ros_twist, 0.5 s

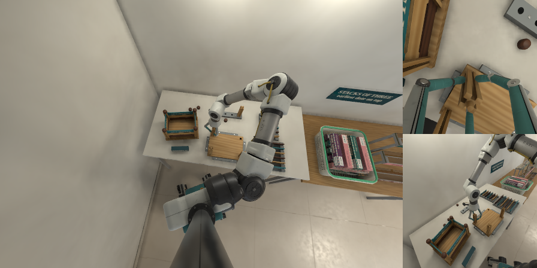R 432 -262 88, -1 0 -100, -47 -88 1, 24, tips 0 -17 198, 17 9 199, -17 9 199. Base. Camera 34 -29 1133, 36 -13 -92, -34 -94 0

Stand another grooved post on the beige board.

twist: {linear: {x: 0.001, y: 0.000, z: 0.002}, angular: {x: 0.00, y: 0.00, z: 0.00}}
gripper: {position: 0.026}
thumb: {thumb_x: 0.000, thumb_y: -0.011, thumb_z: 0.002}
index: {index_x: 0.031, index_y: 0.008, index_z: 0.009}
middle: {middle_x: -0.033, middle_y: 0.011, middle_z: 0.010}
cmd_vel: {linear: {x: 0.000, y: 0.000}, angular: {z: 0.000}}
